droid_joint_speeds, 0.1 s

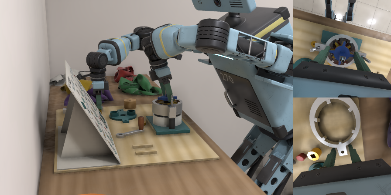R joints 126 37 -109 74 100 -77 -134, 615 -285 29, 0 0 -100, -20 -98 0, 40. L joints 140 14 -105 98 123 -84 69, 414 22 133, -26 4 -96, 15 99 0, 75. Torso joints 369. Base. Camera 1023 1486 536, -33 -91 -25, -94 34 -1

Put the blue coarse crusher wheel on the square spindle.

[-0.02, 0.00, 0.00, 0.00, -0.01, 0.02, 0.00, 0.64, -0.01, 0.00, -0.01, 0.00, -0.01, 0.01, 0.00, 0.41, 0.001, 0.000, 0.000, 0.00]
